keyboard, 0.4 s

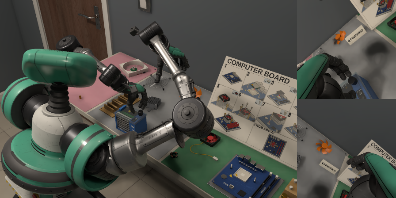R 55 622 1045, 0 100 -1, 70 1 71, 96, tips 15 -12 123, 21 106 124, 4 106 125, -13 107 122, -28 104 102. L -70 772 1028, 0 100 0, -70 0 -71, 29, tips 15 -25 124, 23 -69 125, 6 -69 125, -10 -41 63, -22 -40 57. Base. Camera 901, -2 58 82, 100 3 0

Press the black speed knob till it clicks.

L> a5 f16 s4 ring 0 0 2
